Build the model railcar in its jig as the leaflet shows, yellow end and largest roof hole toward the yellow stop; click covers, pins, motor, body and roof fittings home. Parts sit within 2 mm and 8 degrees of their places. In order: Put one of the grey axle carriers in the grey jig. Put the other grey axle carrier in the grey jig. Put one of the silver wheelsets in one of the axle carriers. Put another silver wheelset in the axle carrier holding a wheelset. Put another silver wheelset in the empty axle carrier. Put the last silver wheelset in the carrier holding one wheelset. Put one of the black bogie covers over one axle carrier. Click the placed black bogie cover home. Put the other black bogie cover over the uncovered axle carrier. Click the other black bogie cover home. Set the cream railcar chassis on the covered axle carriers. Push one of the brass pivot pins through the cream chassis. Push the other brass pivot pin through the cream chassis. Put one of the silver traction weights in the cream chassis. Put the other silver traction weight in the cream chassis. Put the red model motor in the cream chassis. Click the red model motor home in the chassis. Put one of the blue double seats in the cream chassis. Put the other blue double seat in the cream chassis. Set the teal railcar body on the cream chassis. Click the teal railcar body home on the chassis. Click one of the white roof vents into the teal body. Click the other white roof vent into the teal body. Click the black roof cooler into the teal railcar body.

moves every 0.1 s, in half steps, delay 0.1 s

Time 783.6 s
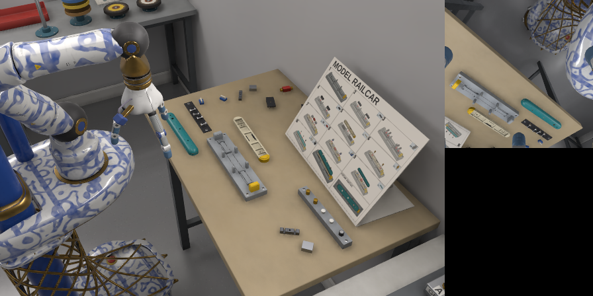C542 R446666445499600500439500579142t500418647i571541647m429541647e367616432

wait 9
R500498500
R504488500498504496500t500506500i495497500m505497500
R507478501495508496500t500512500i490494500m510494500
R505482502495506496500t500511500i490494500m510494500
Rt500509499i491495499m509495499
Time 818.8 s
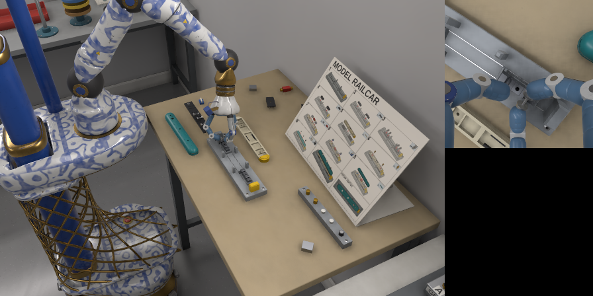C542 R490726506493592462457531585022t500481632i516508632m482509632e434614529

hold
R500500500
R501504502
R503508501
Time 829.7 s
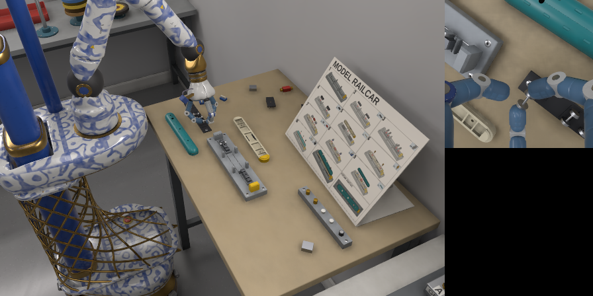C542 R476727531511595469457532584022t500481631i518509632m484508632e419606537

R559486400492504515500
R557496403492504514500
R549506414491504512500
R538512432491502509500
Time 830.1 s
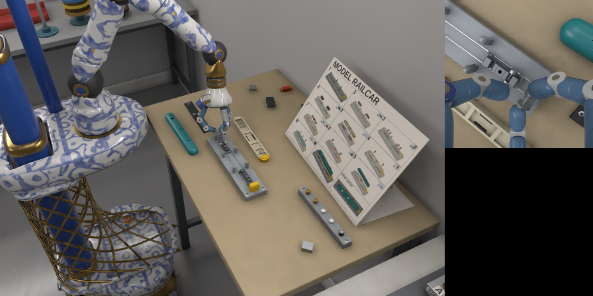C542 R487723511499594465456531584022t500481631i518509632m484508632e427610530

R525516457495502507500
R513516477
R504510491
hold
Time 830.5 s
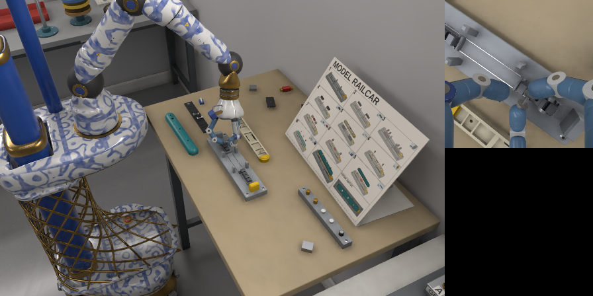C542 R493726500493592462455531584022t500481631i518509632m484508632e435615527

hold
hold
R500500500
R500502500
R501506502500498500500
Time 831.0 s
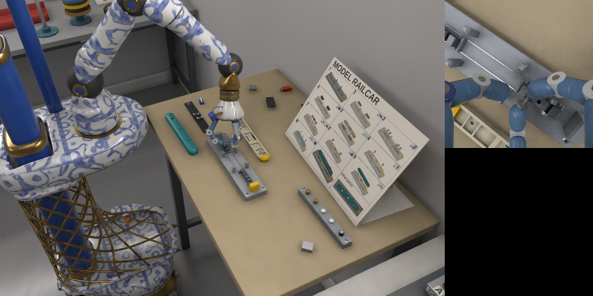C542 R493726500493592462455531584022t500481631i518509632m484508632e435615527

R501510502
R501508502500498500500
R500506500
R497502499
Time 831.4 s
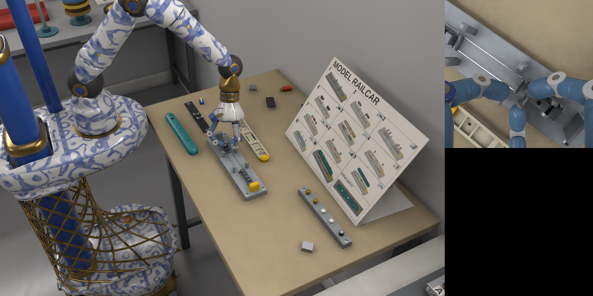C542 R493728500494592462455531583022t500481631i518509632m484508632e436616527

R496500497
R496500497
R496502497503500496500
R497504499507500487500
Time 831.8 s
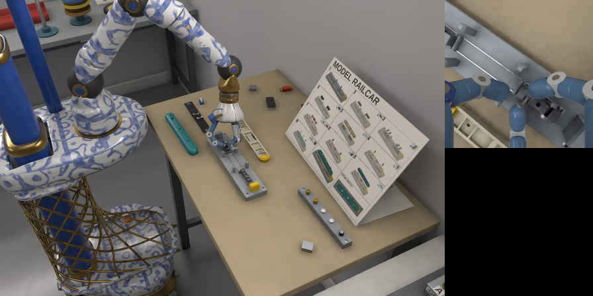C542 R493728500494592462454531583022t500481631i518508632m484508632e436616527

R497506499509500479500
R496506500512500475500
R496508500511500478500
R497508499508500485500
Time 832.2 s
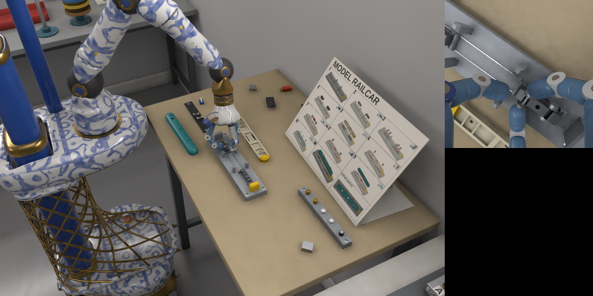C542 R492729500506594467458532585022t500481631i518508632m483508632e432613526

R500506500504500491500m504500499
hold
R500500500
hold
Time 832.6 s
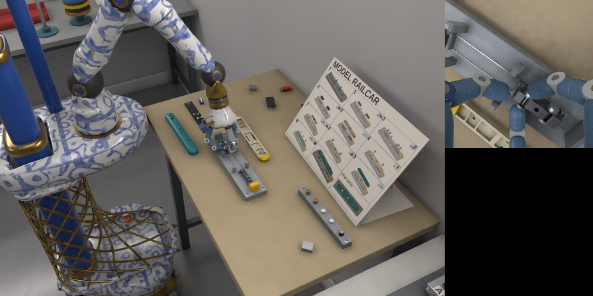C542 R493731500513595470461532586022t500481631i518508632m483508633e430612525

hold
Ri497500499m503500498
Rt500498501i499502500m500502499
Rt500496501i502503500m497504500
Rt500496501i503503500m496504500
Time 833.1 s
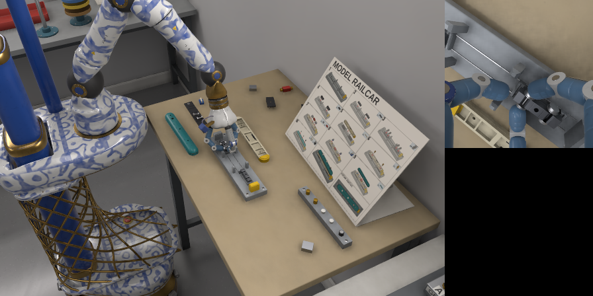C542 R493731500513595470461532586023t500480632i518509632m483508632e430612525

Ri503503500m496503500
hold
Rt500499500i501501500m499501500
hold
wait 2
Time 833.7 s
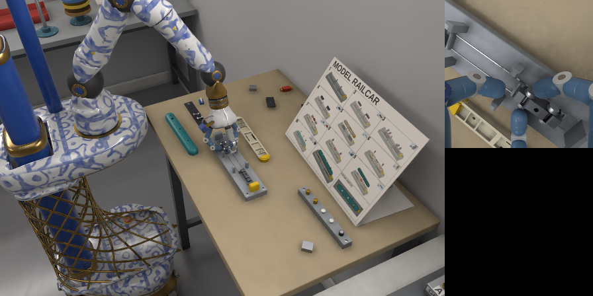C542 R493731500513595470461532586032t500476633i521512632m479512632e430612525

R500486500
R497470504503502501500t500498500i501500500m499500500
R491464516507510501500
R483466532514520501500t500499500
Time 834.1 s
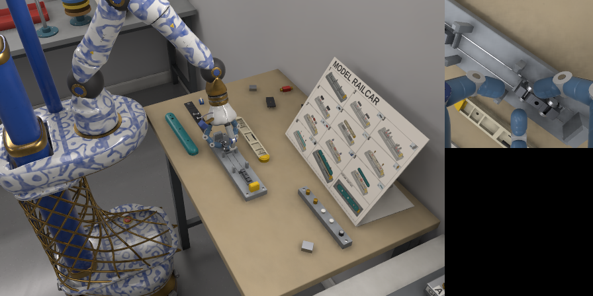C542 R492727501513595472462531587033t500475632i521512632m479512632e428610525

R474474553522530502500
R468478567529540503500
R463486575531546506500
R461492576530546509500
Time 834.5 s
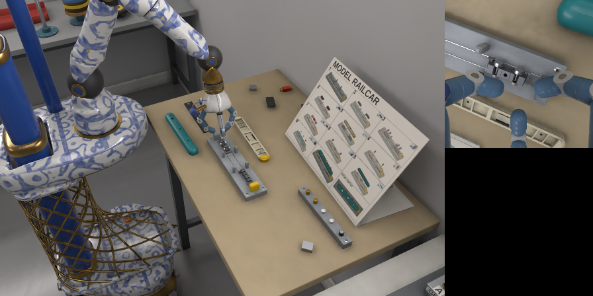C542 R486722513507599485484516597034t500475633i522512632m478512632e421607525

R460496577529546512500
R460500577530548513500
R462504577528548514500
R462510577527546517500
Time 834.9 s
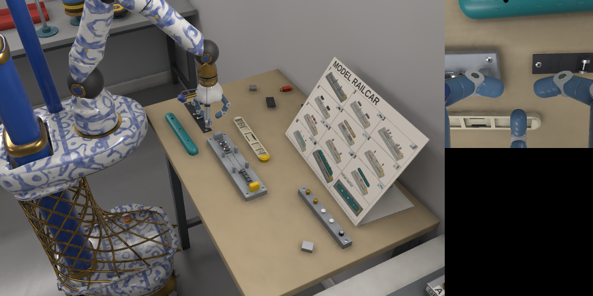C542 R478721529497600504517497598034t500475633i522512632m478512632e418605526

R461516576527546520500
R462520573525544521500
R468526563519538519500
R474532548516530516500
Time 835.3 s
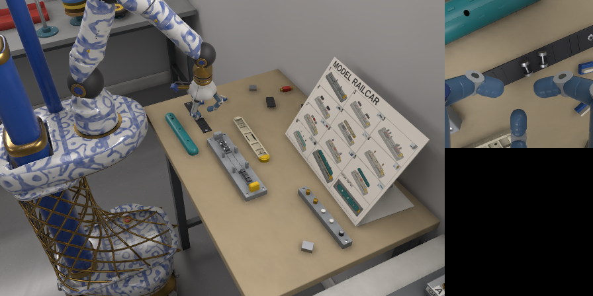C542 R470724545489597522548485586034t500475633i522512632m478512632e419606527

R484530529510518510500
R493524513506508506500
R497514506
hold
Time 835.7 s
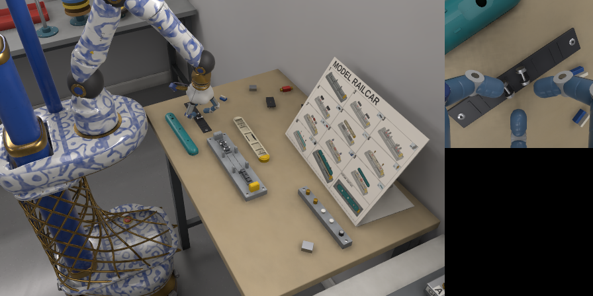C542 R467730551485594530559484579034t500475633i522512632m478512632e424608526

hold
hold
R499510498
R497518499
R497520499
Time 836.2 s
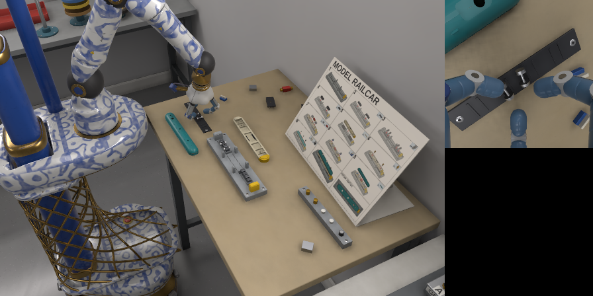C542 R467731551485594530559484579034t500475633i522512632m478512632e425609526

R498518501
R500514500
R500510500
hold
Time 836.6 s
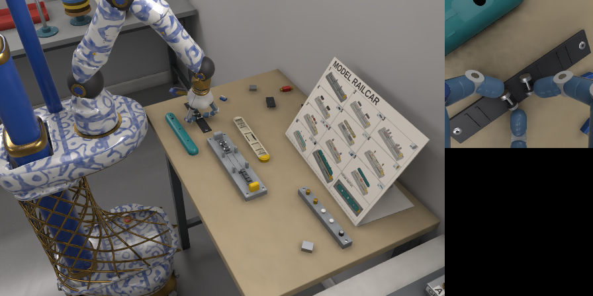C542 R467735552485594530559484579034t500475633i522512632m478512632e428611525

R500502500
hold
Rt500505500i496498500m504498500
hold
Rt500505500i496498500m504498500
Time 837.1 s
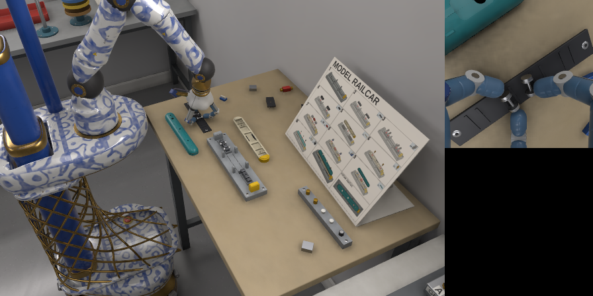C542 R467735551485594530559484579033t500476633i521512632m479512632e429611525

Rt500503500i496498500m504498500
Rt500503500
Rt500499499i499499499m502499499
Rt500499499i499499499m502498498
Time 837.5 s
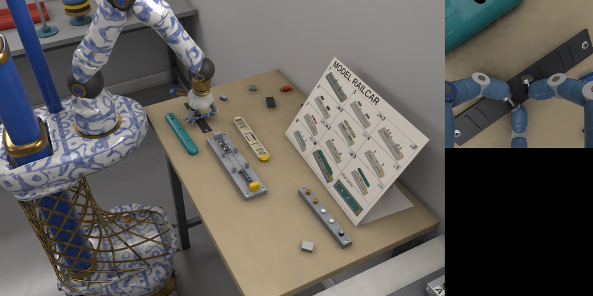C542 R467735551485594530559484579023t500480633i516510632m483510633e429611525

Rt500502499i498499499m503497498
Rt500503499
hold
hold
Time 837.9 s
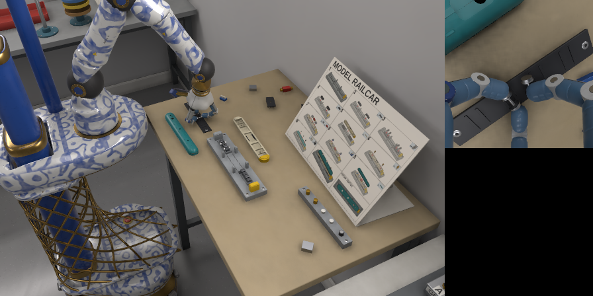C542 R467735551485594530559484579022t500480632i515509631m484510632e429611525

hold
Rm502497499
R500494500
R500486500
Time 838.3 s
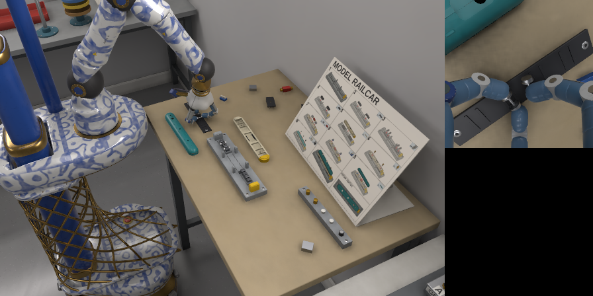C542 R467735551485594530559484579021t500480632i514508631m484510632e429611525

R500478500
R500476500
R500482500
hold
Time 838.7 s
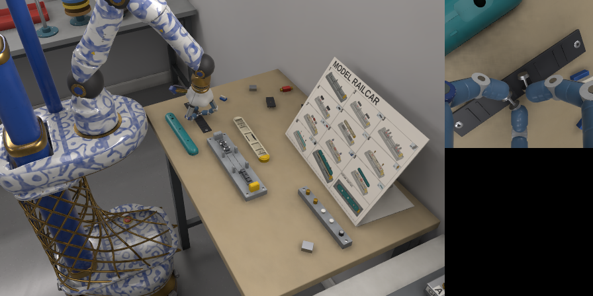C542 R467732551485594530559484579021t500480632i514508631m484510633e426609526

hold
hold
B500497500
B500487500
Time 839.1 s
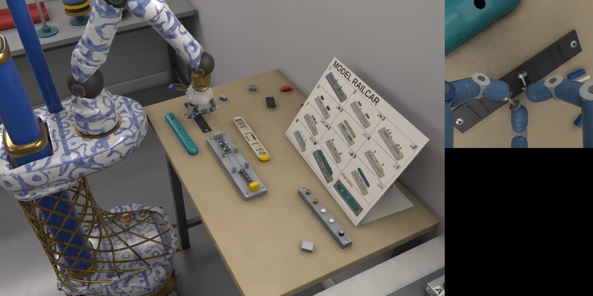C542 R467731551485594530559484579021t500480632i514508631m484510633e425609526

R501500497502500499500 B500477500
B500474500
B500480500
hold
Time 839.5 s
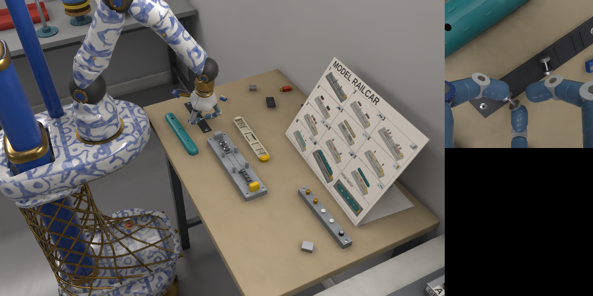C542 R471731543486594531559483579021t500480632i514508631m484510633e428609518

hold
R499498503
hold
hold
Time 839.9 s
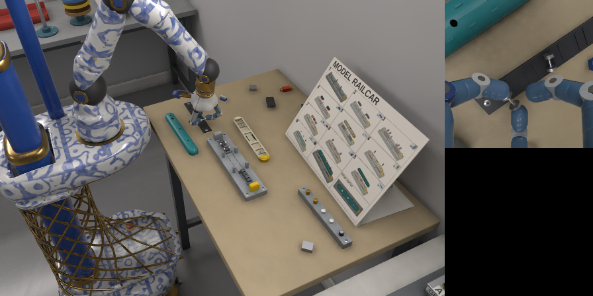C542 R471731542486594530559483579021t500480632i514508631m484510633e429609516

hold
R504482491
R511464478499500503500
R525456450497502504500
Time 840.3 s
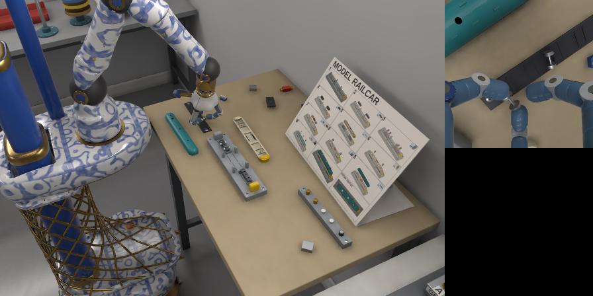C542 R472728541486594530559483579021t500480632i514508631m484510633e428608516

R541456421497502506500
R554464398496504509500
R560474388494504510500
R563484382492504511500
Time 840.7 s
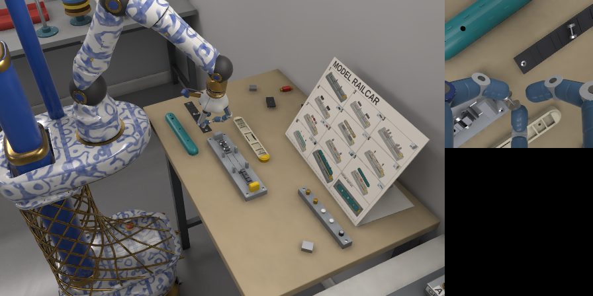C542 R480720524482594529561488578021t500480632i514508631m484510633e428609513

R562492380492504511500
R562498380494504510500
R562504380494504510500
R562512380494502510500
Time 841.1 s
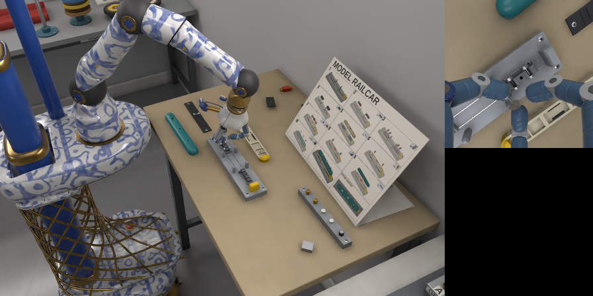C542 R493718499475593526564496577021t500480632i514508631m484510633e439618504

R561518385494502510500
R552526399496504509500
R543532420495502507500
R529532448
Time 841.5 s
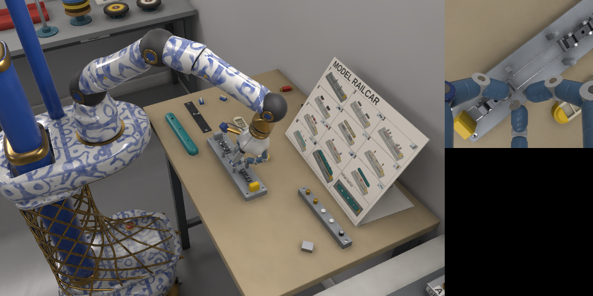C542 R504721476469592524566503575021t500480632i514508631m484510633e452635494

R515528474
R504516491
hold
hold
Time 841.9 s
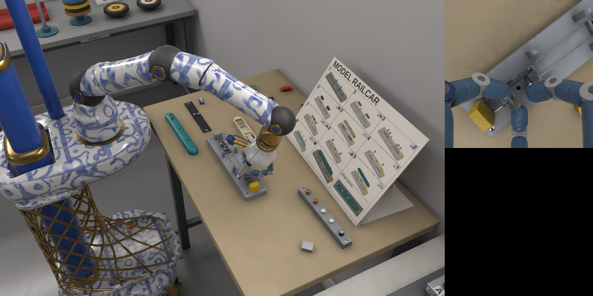C542 R507726471468592523566504575021t500480632i514508631m484510633e457645490

R501504502
R501510502501500497500
R501510502
R500506500
